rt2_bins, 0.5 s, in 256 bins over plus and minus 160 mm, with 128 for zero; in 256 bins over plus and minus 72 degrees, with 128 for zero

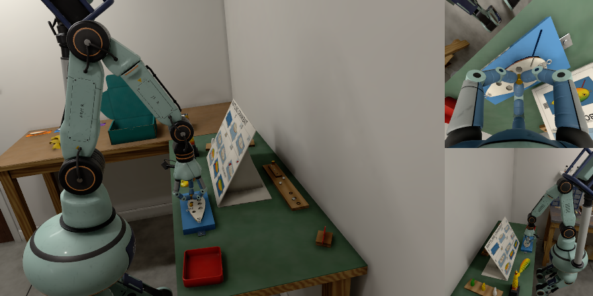R 275 10 47, 0 0 -100, 93 37 0, 8, tips 0 -12 132, 12 6 132, -10 6 132. Base. Camera 238 -937 625, 15 91 -40, 97 -21 -10

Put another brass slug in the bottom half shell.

0 126 130 122 128 128 128 255 128 128 128 128 128 128 128 128 128 128 128 128
